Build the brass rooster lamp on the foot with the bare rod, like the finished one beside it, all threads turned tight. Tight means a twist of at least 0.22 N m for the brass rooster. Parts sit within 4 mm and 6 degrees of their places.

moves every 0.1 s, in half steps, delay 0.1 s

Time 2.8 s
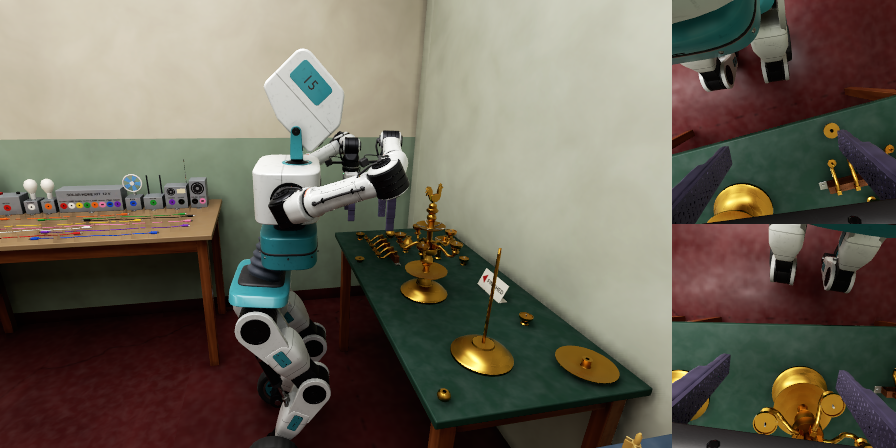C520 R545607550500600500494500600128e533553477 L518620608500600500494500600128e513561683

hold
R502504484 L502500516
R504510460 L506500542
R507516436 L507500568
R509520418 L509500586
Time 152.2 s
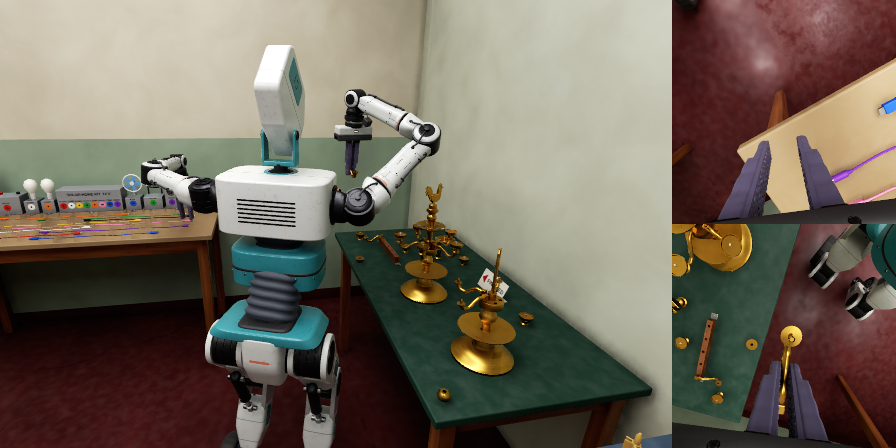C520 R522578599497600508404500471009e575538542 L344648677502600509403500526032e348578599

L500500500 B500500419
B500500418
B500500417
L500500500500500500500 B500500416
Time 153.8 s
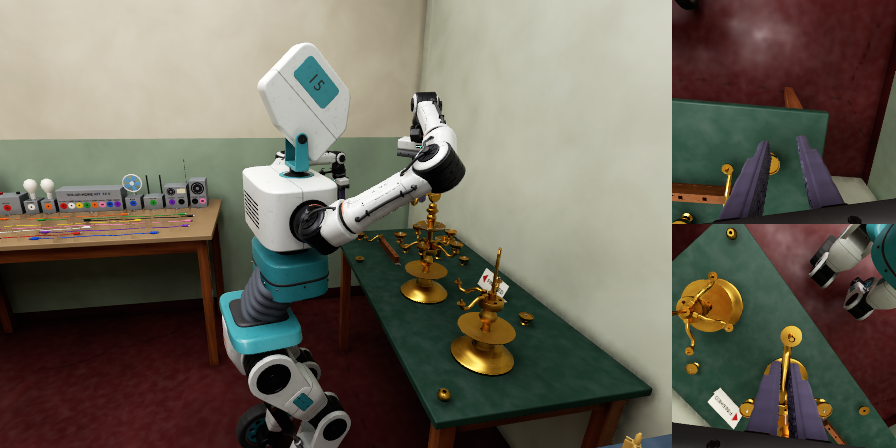C520 R563578513505600507420500560009e549538437 L521648703508600503464500593032e459578654

L498500502 B500500455
B500500461
R500498502 B500500468
L498500500 B500500474
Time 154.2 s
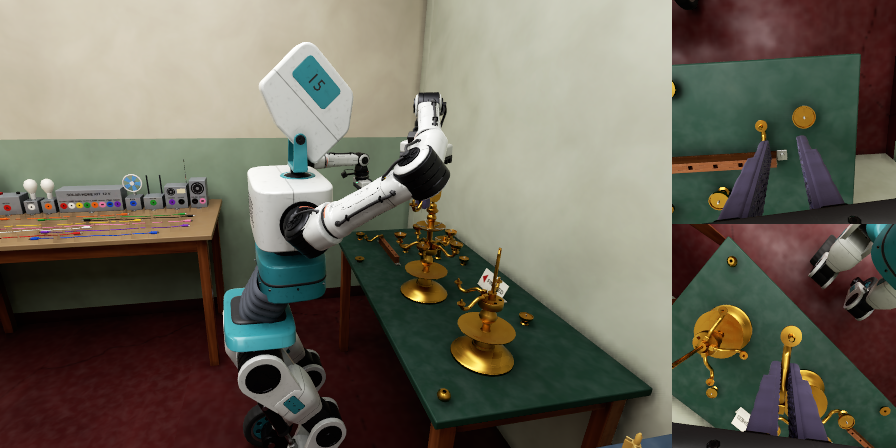C520 R562578500506600506429500570009e539538427 L544648693508600502476500597032e476578652

B500500481
L498500502 B500500488
R500500502 L498500502 B500500494
hold
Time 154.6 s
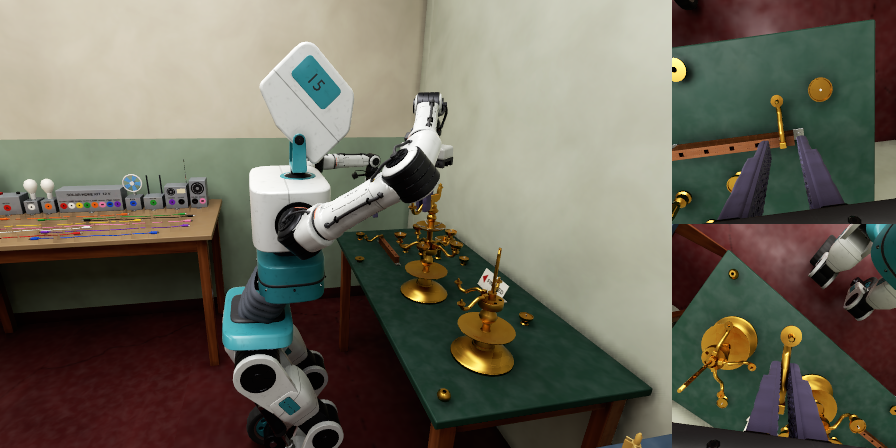C520 R561578495506600506432500574009e535538424 L553648689509600502481500598032e481578652

hold
hold
hold
R516518488500490500500
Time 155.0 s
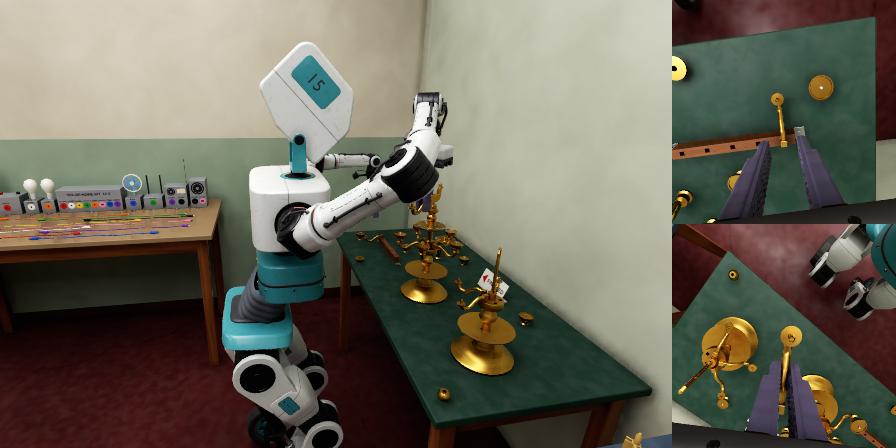C520 R561578495506600506432500574009e535538424 L553648689509600502481500598032e481578652

R536540476500478500500
R552556466500470500500
R558564460500464500500
R560568458500462500500
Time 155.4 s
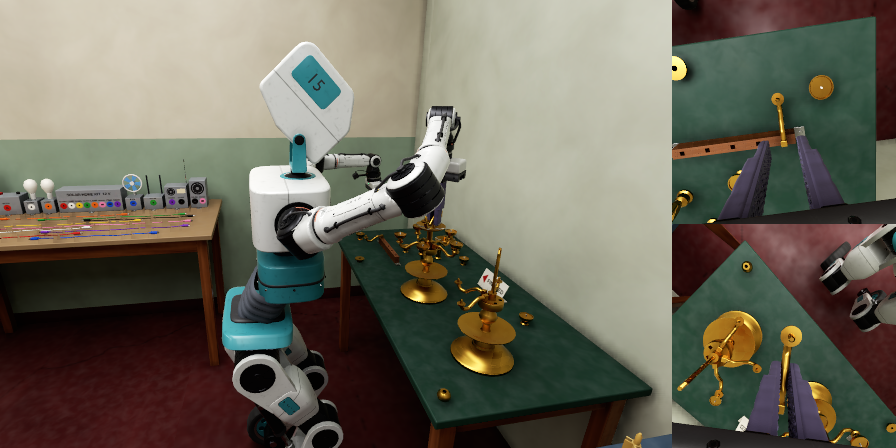C520 R571589488504600507418499558009e538547419 L553648689509600502481500598032e481578652

R562570459500462498500e508544476
R562570459500462498500e506538480
R562568459500462498500
R562568459500460498500
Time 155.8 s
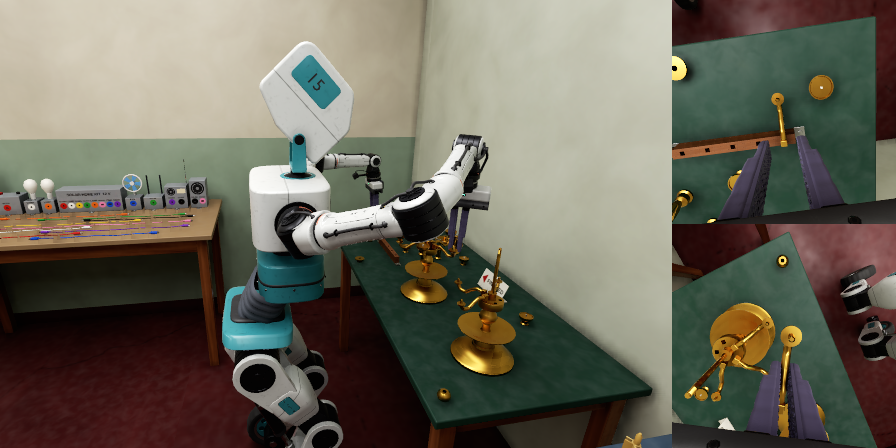C520 R584604479502600509405499532009e540557415 L553648689509600502481500598032e481578652

R562568459500460498500
R560568458498462498500
R558564460498464498500
R548554468500470498500
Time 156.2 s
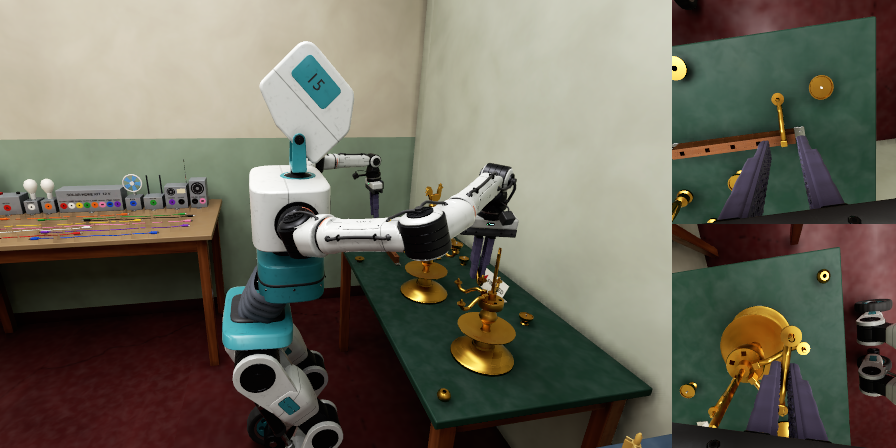C520 R598619470500600509400500504009e543565414 L553648689509600502481500598032e481578652

R534538476500478498500
R518520488500488500500
hold
hold
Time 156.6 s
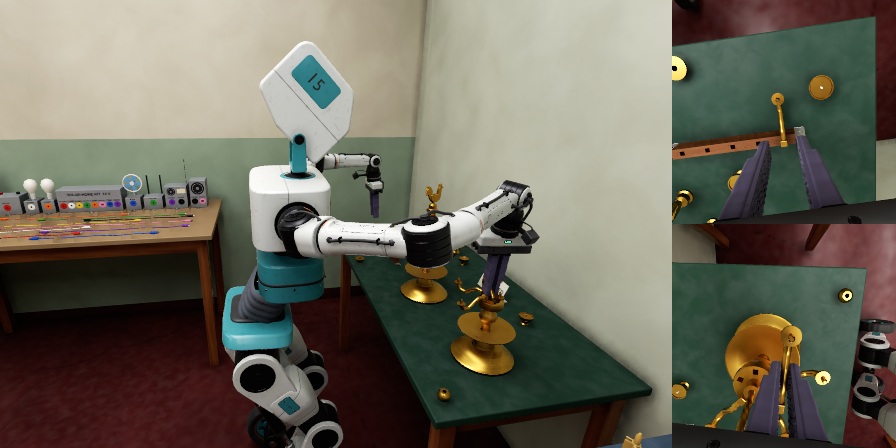C520 R602625467499600509400499493009e544568415 L553648689509600502481500598032e481578652

hold
hold
hold
R522504500498498500500e510492518
R544510500
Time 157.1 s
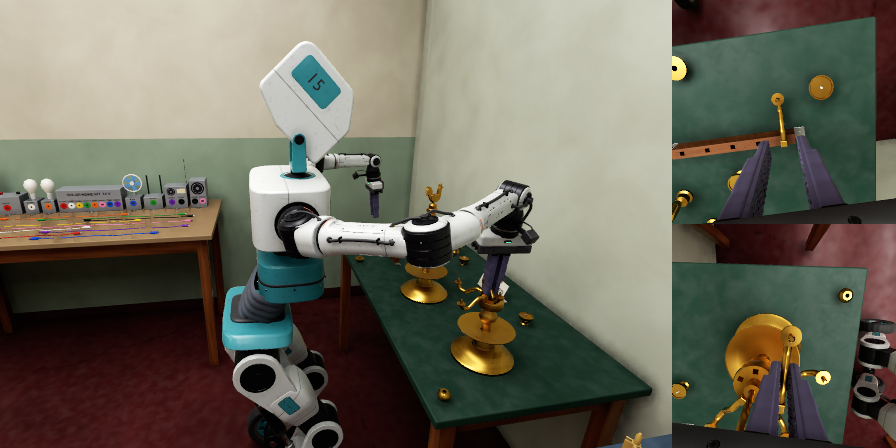C520 R603625467499600509400500493009e545567417 L553648689509600502481500598032e481578652

R546518500498498500500
R534526500
R522528500
R510528500
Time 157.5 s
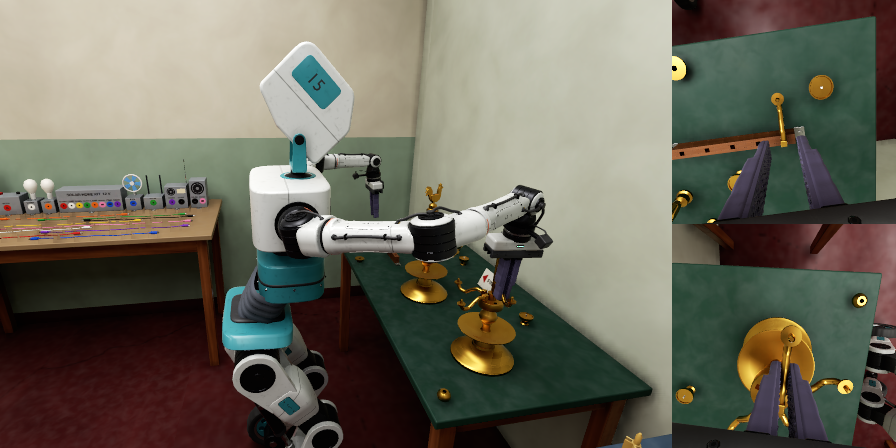C520 R611629467498600508400499492009e549569423 L553648689509600502481500598032e481578652

R504522500
R500516500
R500514500
R500516500
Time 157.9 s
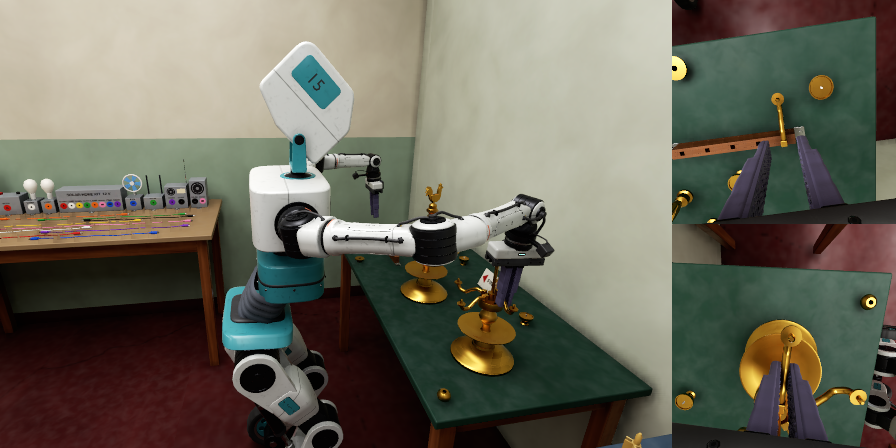C520 R612634467499600508400500492009e549571422 L553648689509600502481500598032e481578652

R500518500
R500520500
R500520500
R500518498
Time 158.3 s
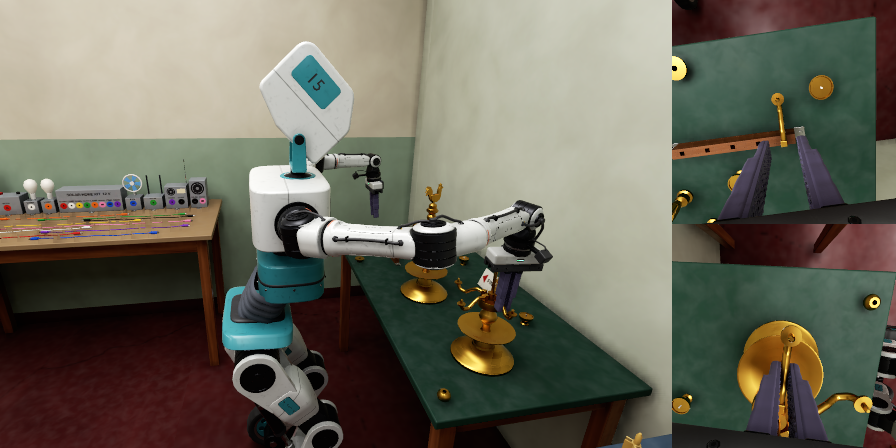C520 R612638467499600508400500492009e549573422 L553648689509600502481500598032e481578652

hold
hold
R500504500498500502523
hold
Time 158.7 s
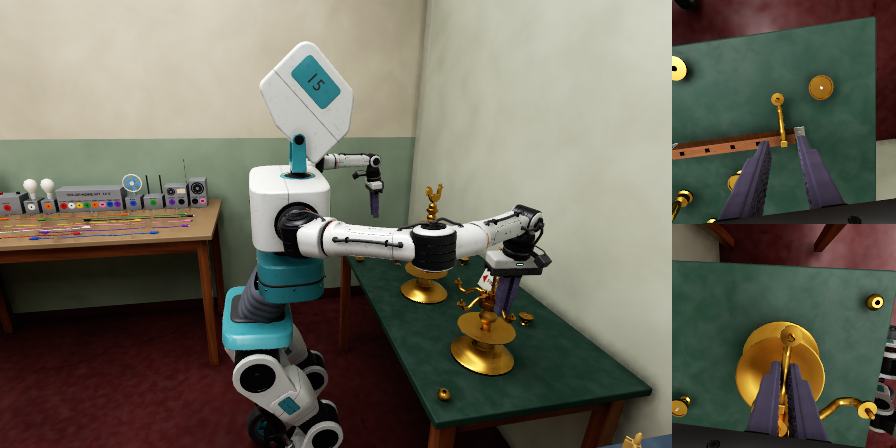C520 R612640467499600508400499492009e550574422 L553648689509600502481500598032e481578652

hold
hold
hold
R500500500
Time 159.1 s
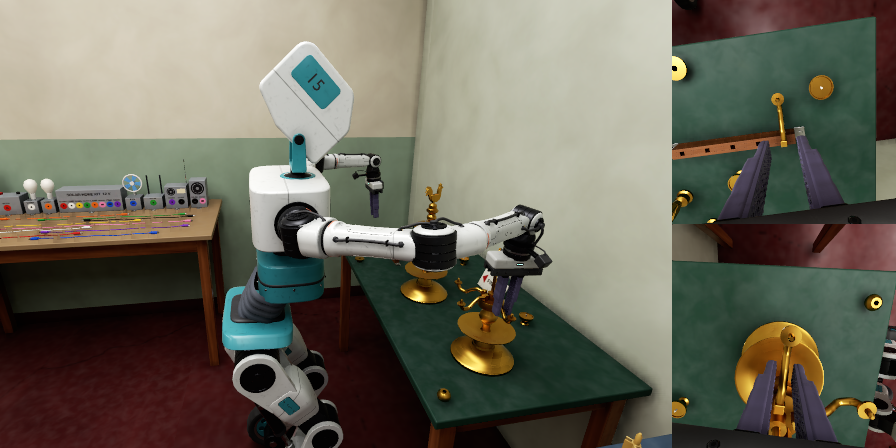C520 R612640467498600507400499492032e550574423 L553648689509600502481500598032e481578652

R500496500 L500502500
R500486500 L504518500
R500474500 L508538498
R500462500e498476504 L512554496
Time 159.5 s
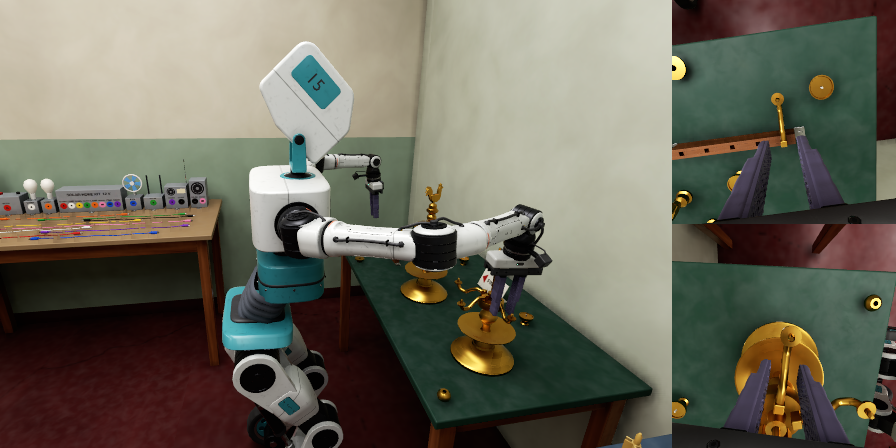C520 R612638467498600507400499492032e550573423 L553650689509600502481500598032e482579651

R500456500 L512558496500502500500
R500452500 L506552498
R500450500 L502540500
R500460502 L502520500
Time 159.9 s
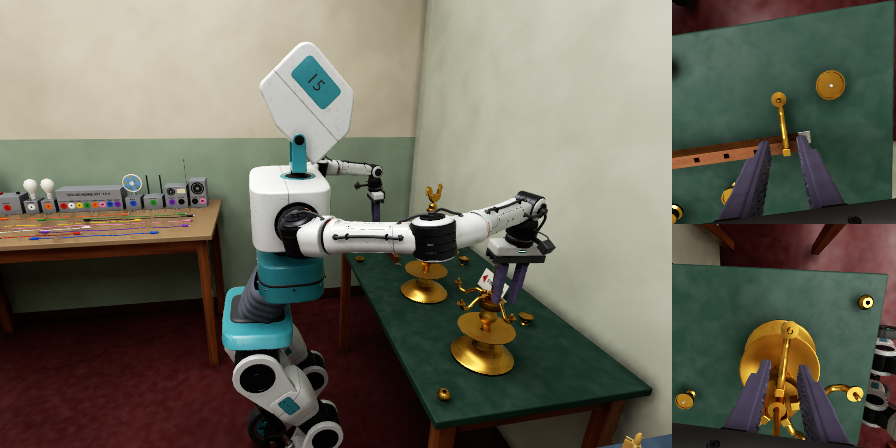C520 R612628467498600507400499492032e549568424 L555662688508600501482500598032e485583651

R500476502 L502506500
R500488500
hold
hold
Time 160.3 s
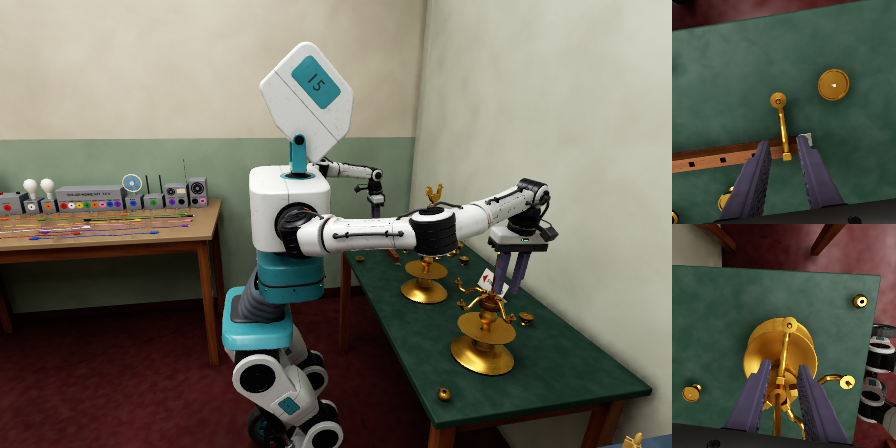C520 R612624467498600507400499492032e549566425 L556664688509600502482500598032e485584650

hold
L498522500
L498546500
L500558500500502500500
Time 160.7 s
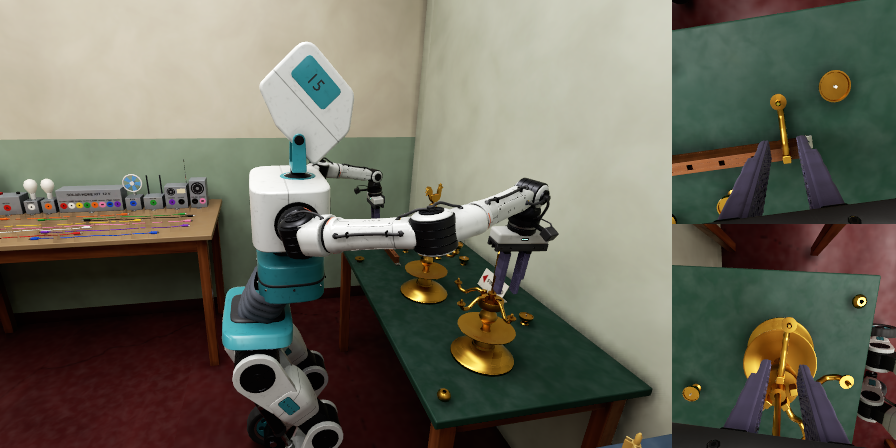C520 R612624467498600507400499492032e549566425 L555669688509600501482500598032e486586650

L500556500
L500544500
L500530500
L500514500
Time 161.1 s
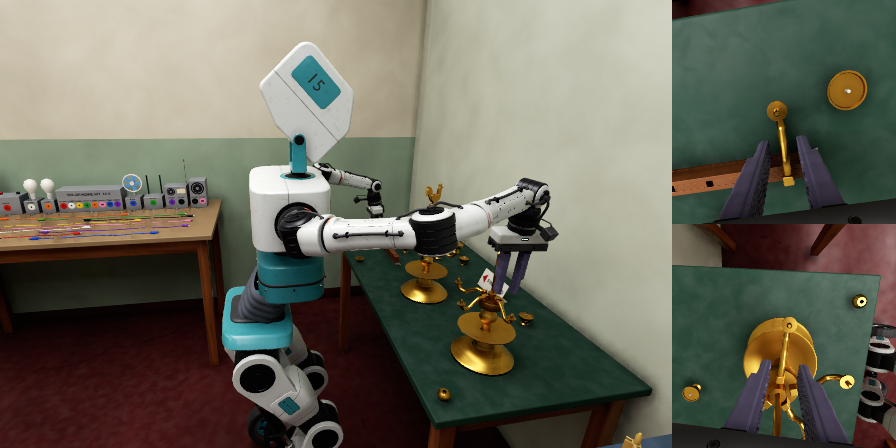C520 R612624467498600507400499492032e549566425 L555678688508600501483500599032e488590649

L500504500
hold
L500500500500500500468
hold
L500500500
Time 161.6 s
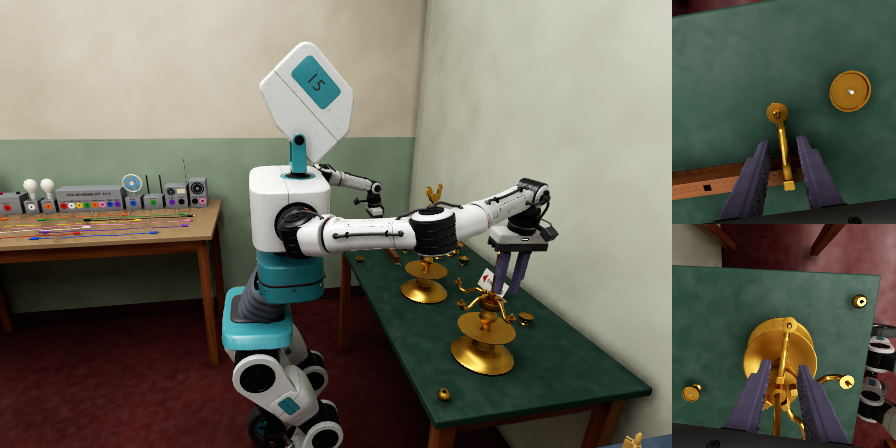C520 R612624467498600507400499492032e549566425 L555679688509600501483500599032e488590649

hold
hold
hold
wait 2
R500470500 L500486500
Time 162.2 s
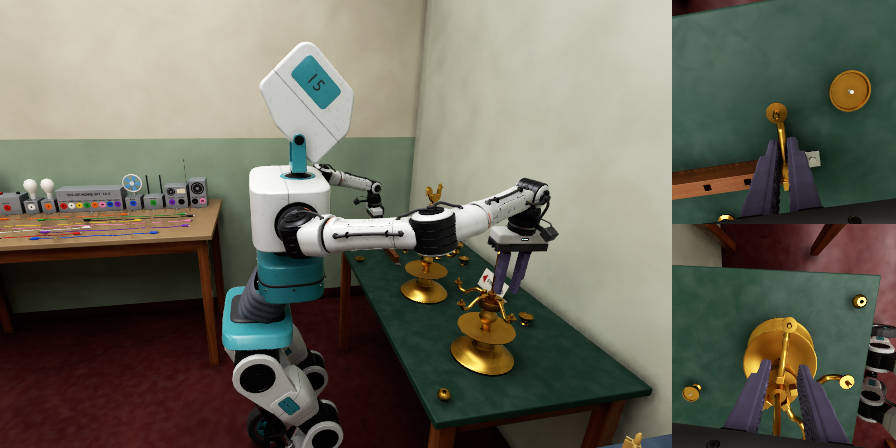C520 R612624467498600507400499492032e549566425 L555679688509600501483500599009e488590649

R500436500 L500472500
R500410500 L500464500e492476504
R500404500 L500460500
R500420500 L496448500
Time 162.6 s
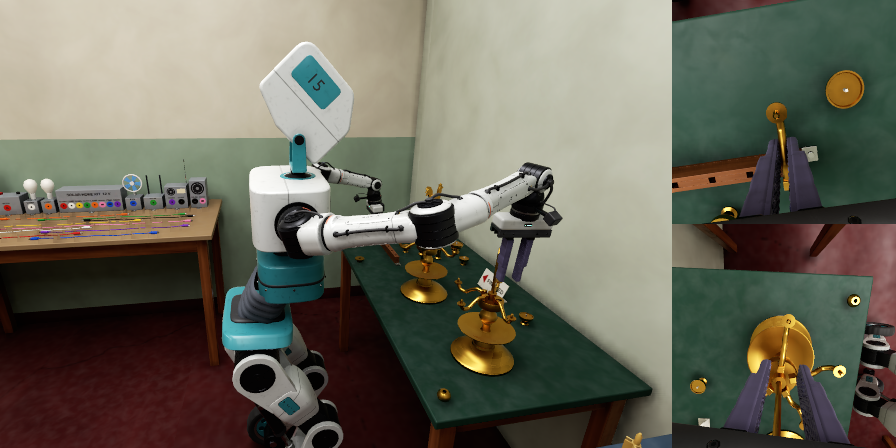C520 R613609467498600507400499492032e550560429 L555673688509600502483500599009e486586650

R498444500 L490438498
R498470500 L480434496
L466436494
L448442490
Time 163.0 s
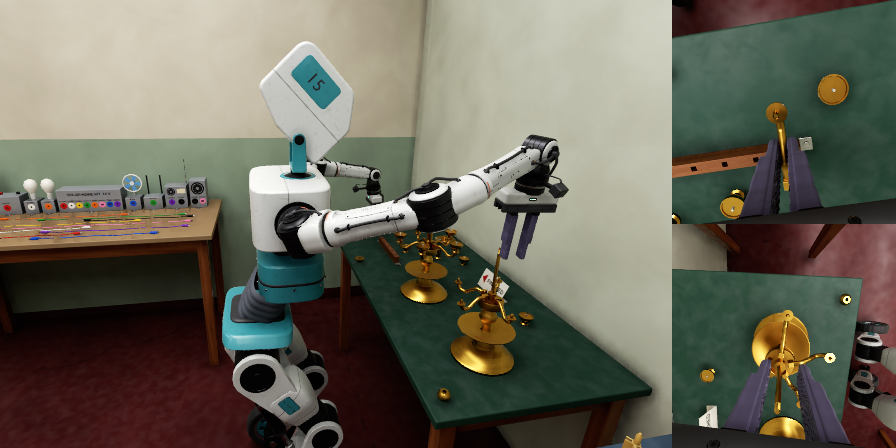C520 R612599467498600507400499492032e550556432 L552660687509600502483500599009e478581653

L438448487
L442454488
L456462490
L476480494
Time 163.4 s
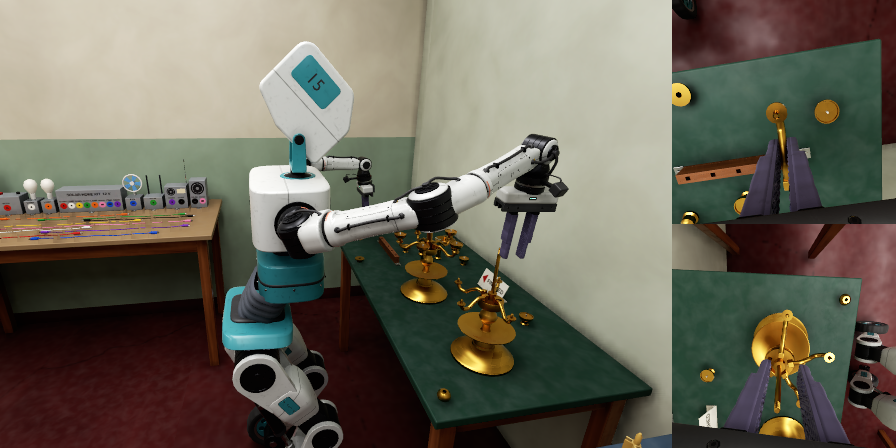C520 R612599467498600507400499492032e550556432 L540649685509600502483500599009e463580655

hold
hold
hold
hold
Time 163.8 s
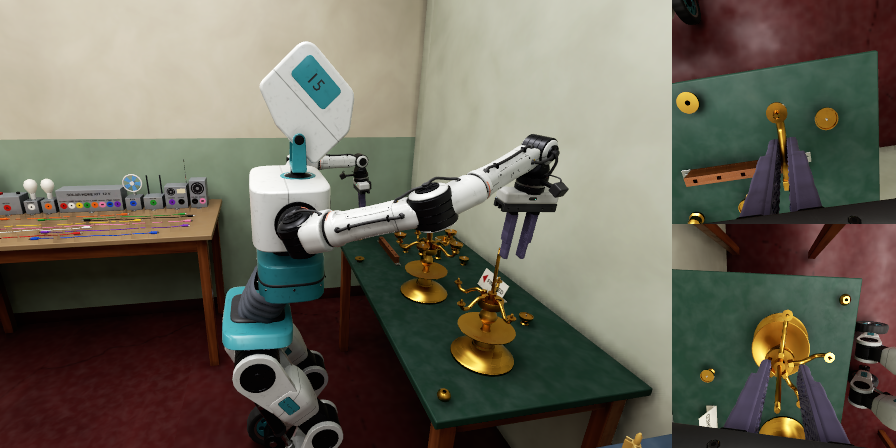C520 R612599467498600507400499492032e550556432 L538647685509600501483500599009e463580655

hold
B497500495
B490500482
R498498496 L500496498 B480501464
L500496496 B471501449
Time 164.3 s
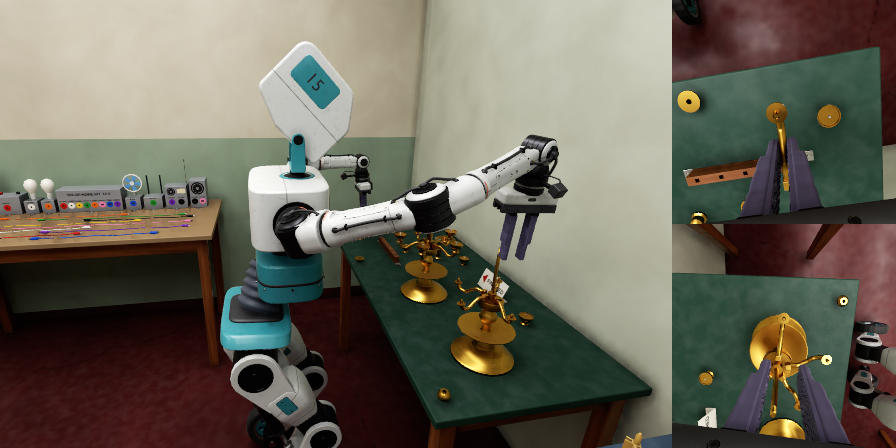C520 R608599461498600507400498495032e541556426 L541648681509600501486500599009e466580654

R498498496502500498500 L502496498 B466502440
B466502439
R500500500 B469502446
B476501458
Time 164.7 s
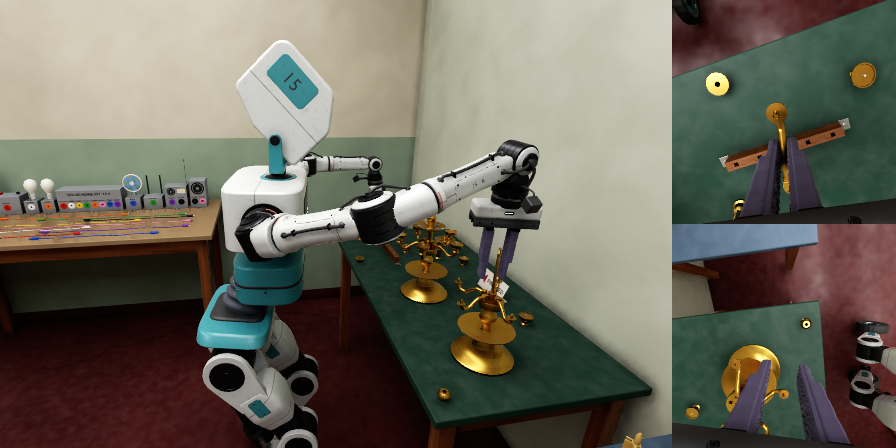C520 R581599434500600508401499513032e509556411 L555647662509600500504500600009e476580649

B487500475
R502502504 L500502502 B499500490
R506502504e500492506 L500502502 B513500491
R504502502 L500502502 B528500481
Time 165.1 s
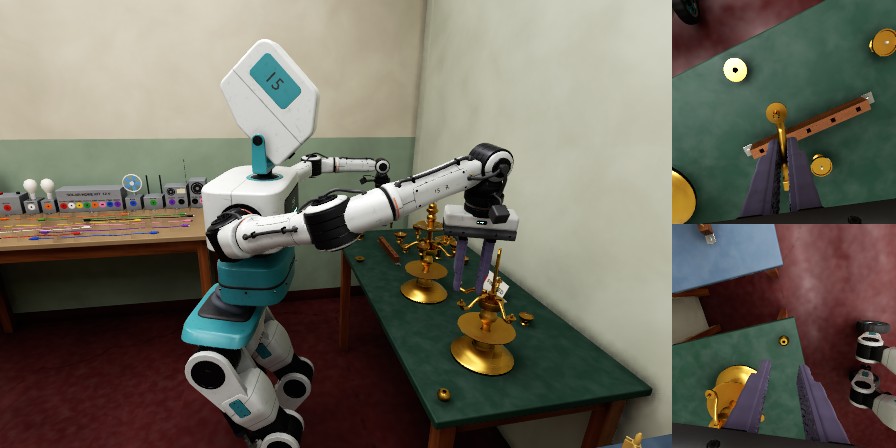C520 R571599425501600508402499520032e501556408 L560647655509600499511500599009e482580647

L504500498 B542499469
B551498460
R502504496 L504500496 B557497455
R498500498 B558497453
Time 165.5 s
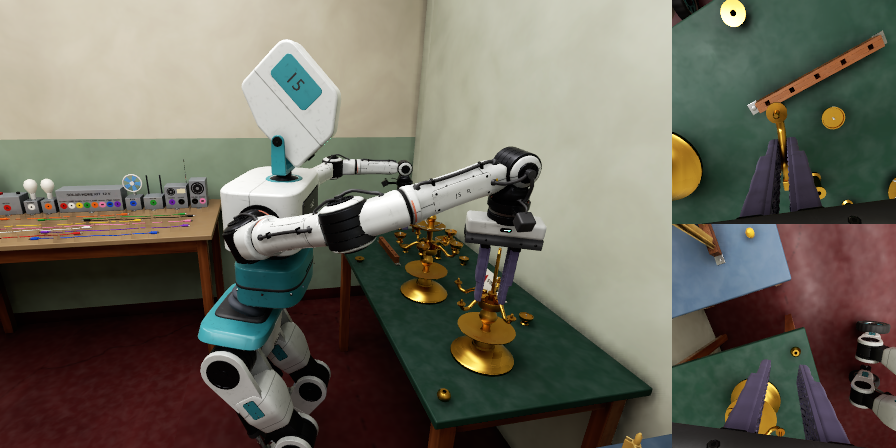C520 R581599409502600508404499529032e510556398 L593647639509600498521500598009e517580638

B556498456
B549498461
B538499469
L496498502 B525499479
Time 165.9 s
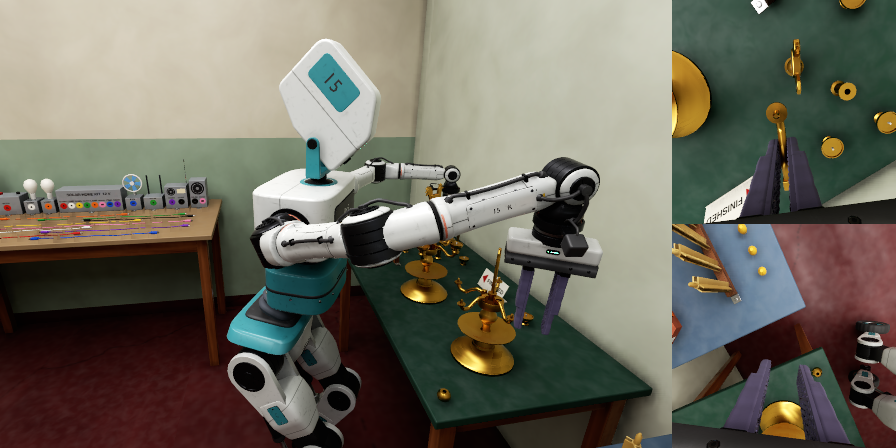C520 R589599388502600508409499541032e517556387 L631648614508600497533500594009e553580624

B511500491
R500498504 L496498504
hold
hold
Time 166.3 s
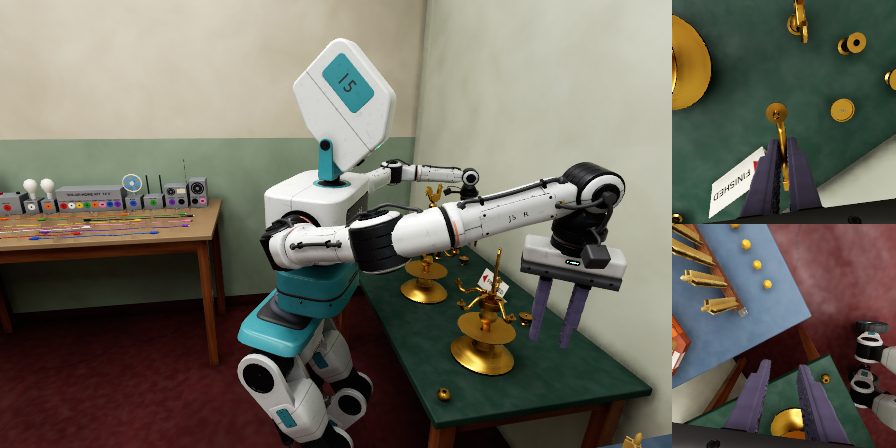C520 R590599384503600508410499544032e518556386 L637647609508600497535500594009e557580622

hold
hold
hold
L496478482500516500500
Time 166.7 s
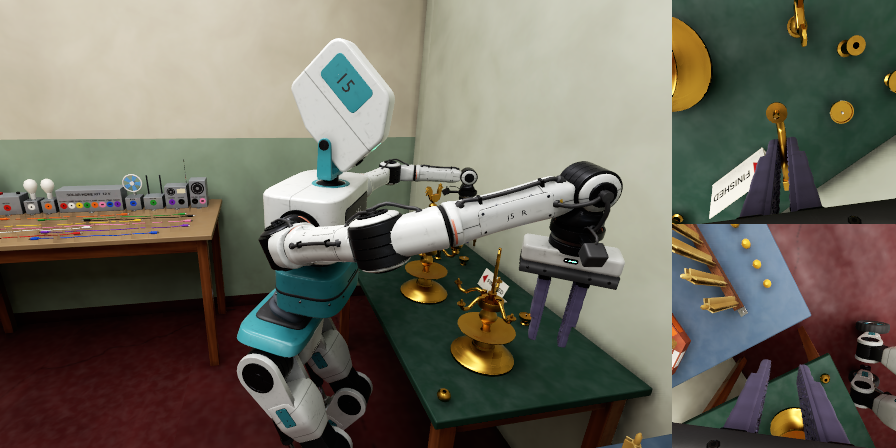C520 R590599384503600507410499544032e518556386 L637647609508600497535500594009e557580622

L492454462500536500500
L486436444500550500500
L485430432500558500500
L485430424500562502500
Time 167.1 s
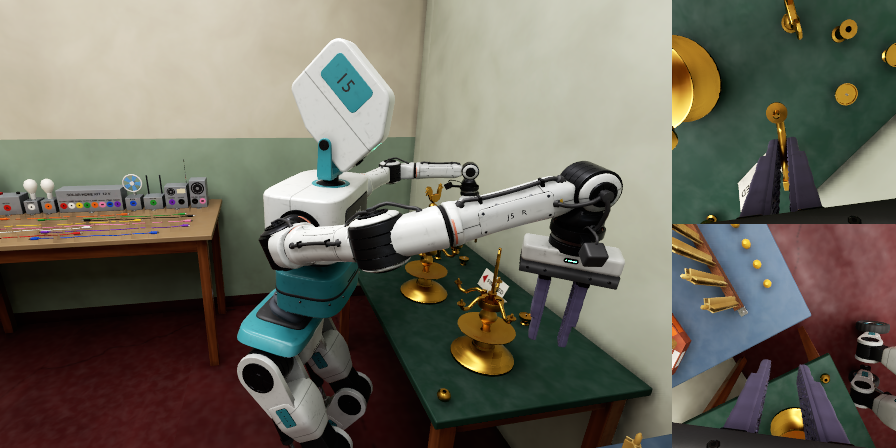C520 R590599384503600507410499544032e518556386 L635637600507600495560500580009e558578622

L485432420500564502500
L485438416500564500500
L485442414500564500500
L487446412498564502500e532472468
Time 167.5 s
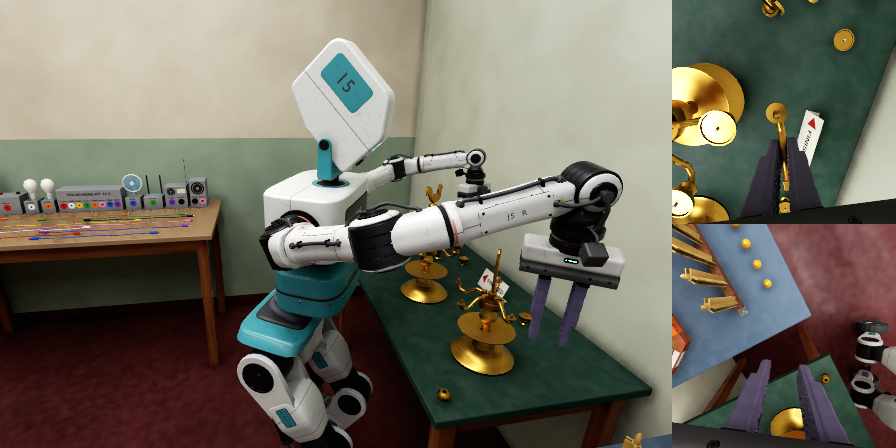C520 R590599384503600507410499544032e518556386 L632623583504600493591499542009e564574617

L487452410498564502500e532466464
L489458408500564500500e536472458
L489462404500564500500e538478452
L491468400498564500500e540478446
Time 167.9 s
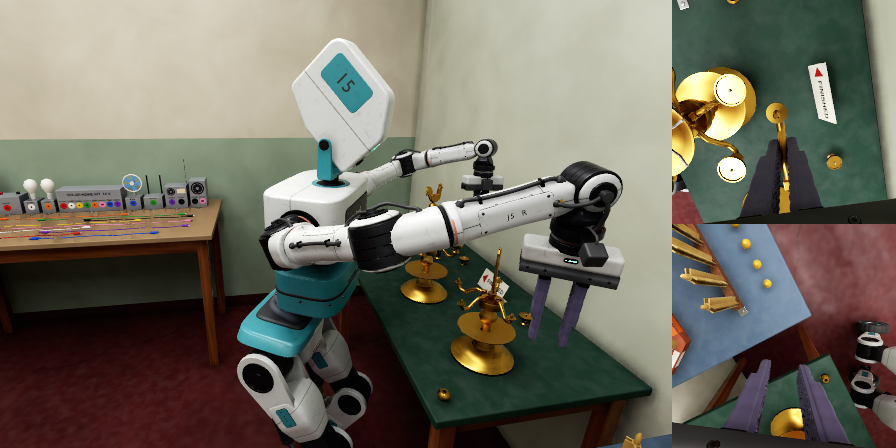C520 R590599384503600507410499544032e518556386 L629613563500600492600500495009e572568607

L493474400498566500500e540476440
L493482400500566500500
L495488400500566500500
L499494398498566500500
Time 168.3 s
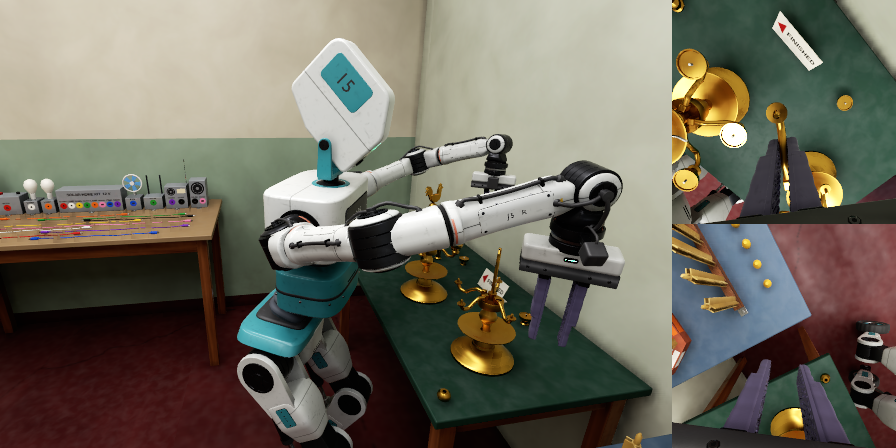C520 R590599384503600507410499544032e518556386 L627608541495600493585501447009e581564593

L501498398498566500500
L503506398500568498500
L507512400498568498500e525492410
L511522402498566500500
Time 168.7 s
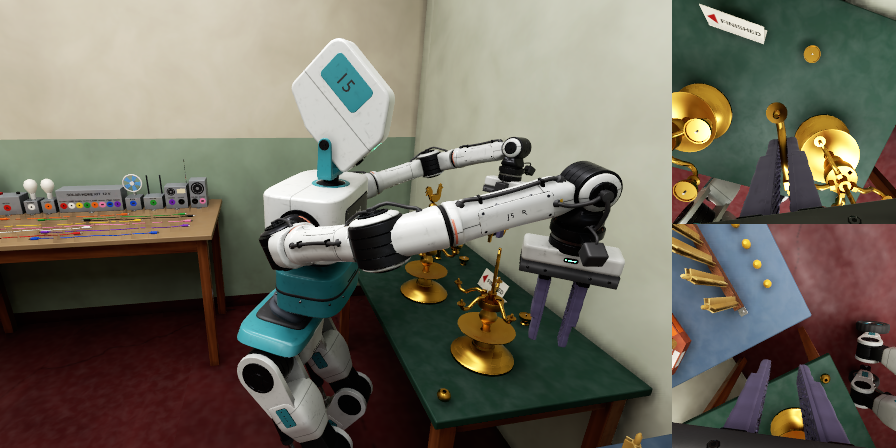C520 R590599384503600507410499544032e518556386 L627608518492600496548501412009e587562574

L513526404498566498500
L517532406498566498500
L519536412500564498500
L517534430500554498500
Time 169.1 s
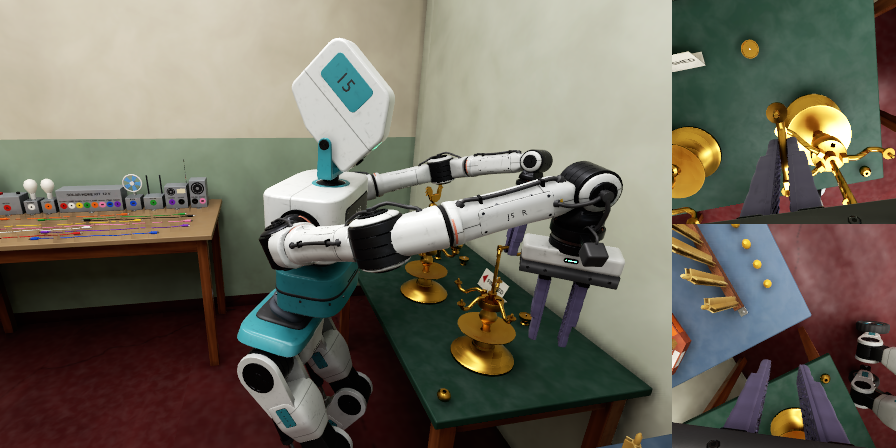C520 R590599384503600507410499544032e518555386 L630614498490600500500500400009e589565550

L514528450498540498500
L510516476498520498500
hold
L502498500
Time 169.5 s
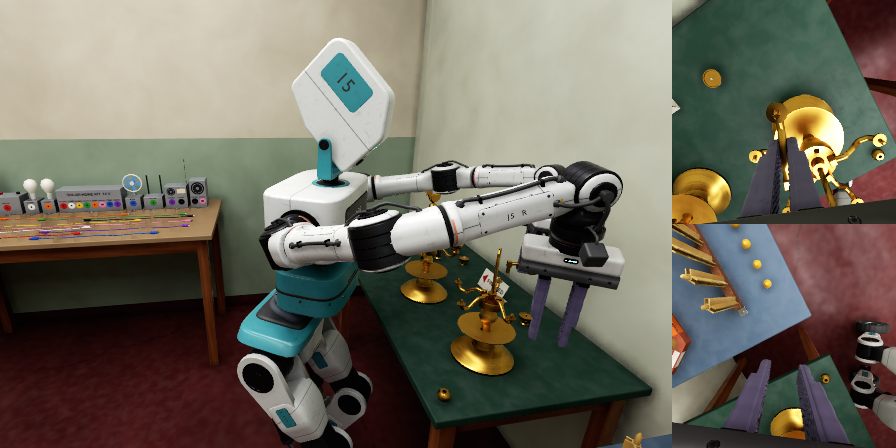C520 R590599384503600507410499544032e518555386 L633619489491600502476500403009e589567542

L500498500500500500500
hold
L498500498
L488504484
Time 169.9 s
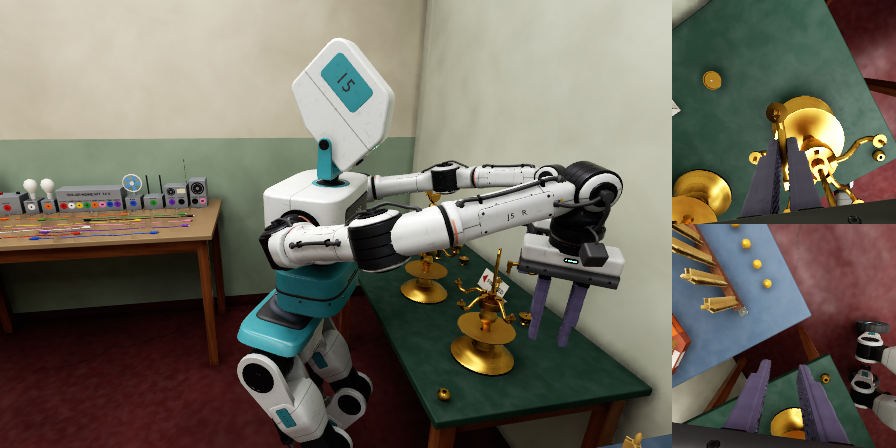C520 R590599384503600507410499544032e518556386 L633619489491600502476500403009e588567541

L478510468502502500500
L472516458e492500478
L472520460502502500500
L480522470
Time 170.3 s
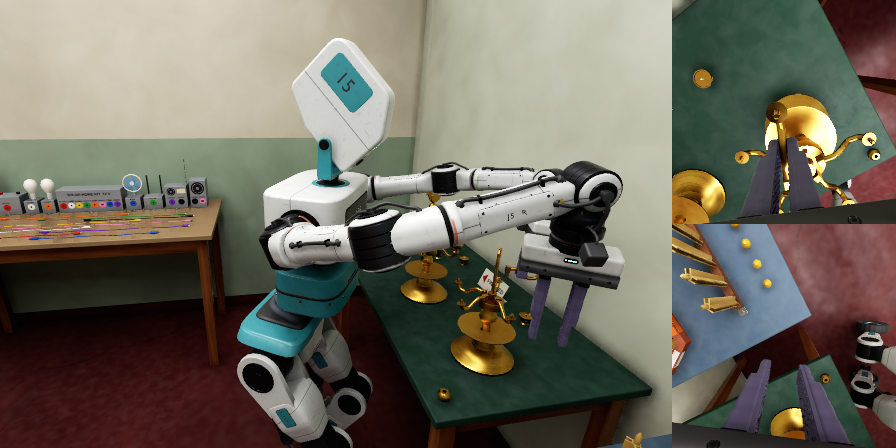C520 R590599384503600507410499544032e518556386 L628622482492600503475501403009e587567537

L488524482
L494528490
L496528496
L498528500
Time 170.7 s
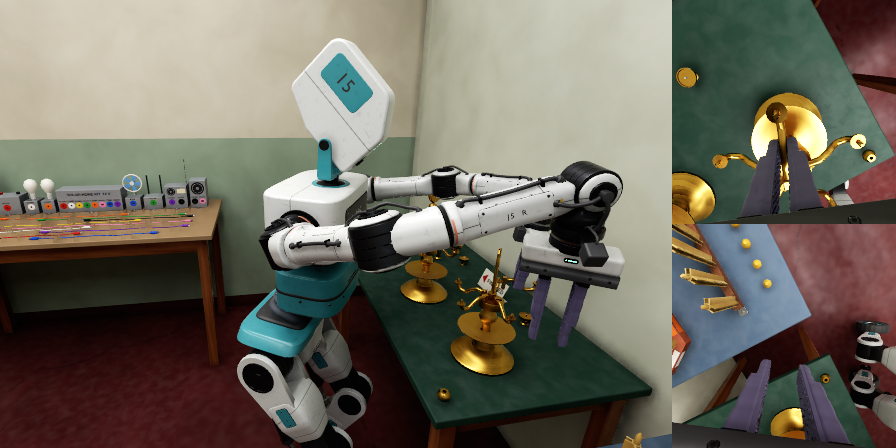C520 R590599384503600507410499544032e518556386 L626628478492600504475502403009e588570536

L500526500
L500520500
L500516500
L500516500
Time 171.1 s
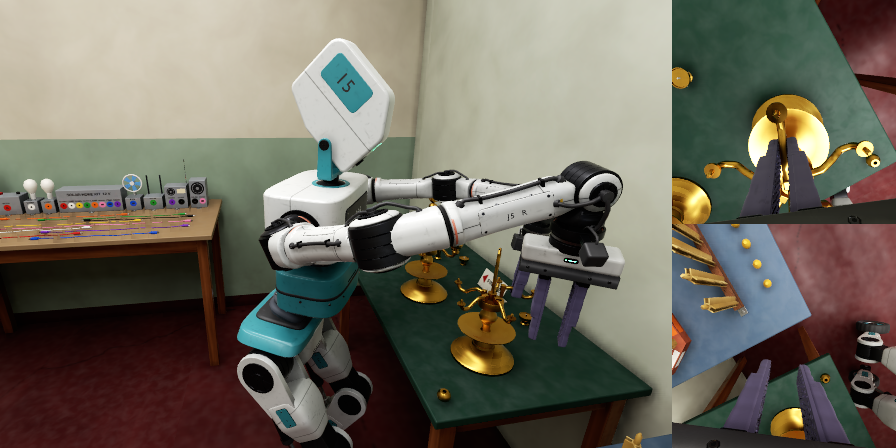C520 R590599384503600507410499544032e518556386 L625633478492600504475501403009e588573537

L500516500
L500518500500500498500
L500518500
L500518500
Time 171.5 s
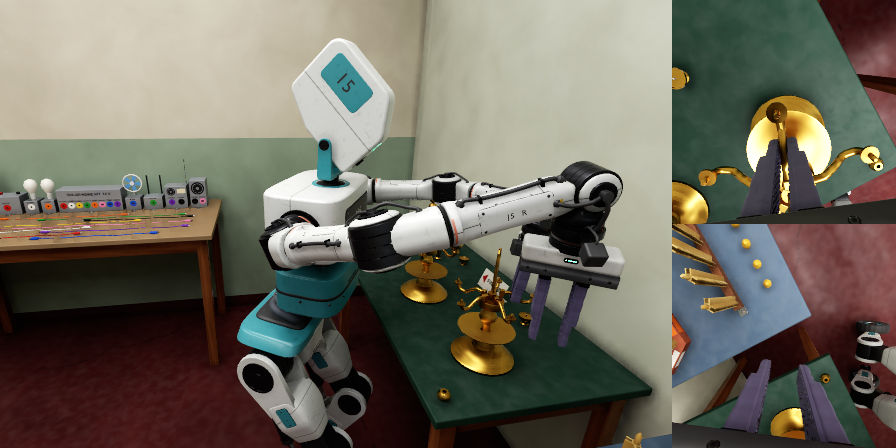C520 R590599384503600507410499544032e518556386 L625637478492600504475502403009e589575538

L500518500
hold
L500502500
L500502500
